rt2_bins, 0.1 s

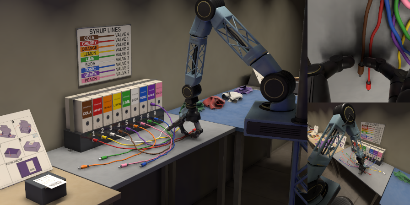R 538 -214 9, 7 -15 -99, 95 -30 11, 16, tips 0 -21 158, 30 125 157, 0 19 160, -30 123 159. Base. Camera -78 2043 781, 34 -91 -24, -94 -35 0

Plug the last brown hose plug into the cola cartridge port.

0 129 128 127 128 128 128 229 128 128 128 128 128 128 128 128 128 128 128 128 128 128 128
